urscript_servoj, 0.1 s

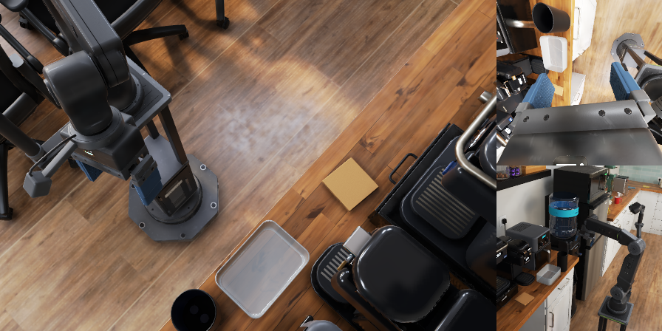R joints 13 -13 101 -7 73 -117, 309 -143 330, 30 -18 -94, -93 -27 -25, 94. Camera 585 -171 966, -23 25 -94, 74 67 0
servoj([0.2318, -0.2317, 1.7564, -0.1149, 1.2731, -2.0365])
rq_move(0)

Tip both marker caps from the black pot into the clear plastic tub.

sync()
